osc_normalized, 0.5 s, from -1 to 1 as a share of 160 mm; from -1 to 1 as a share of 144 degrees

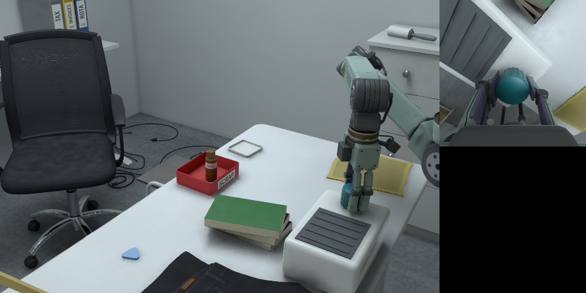R 397 194 127, 0 0 -100, 65 -76 0, 52. Base. Camera 158 1101 694, 50 -74 -45, -83 -56 1

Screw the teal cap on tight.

[-0.002, -0.001, -0.004, 0.000, 0.000, -0.414, 0.30, 0.000, 0.000, 0.000]
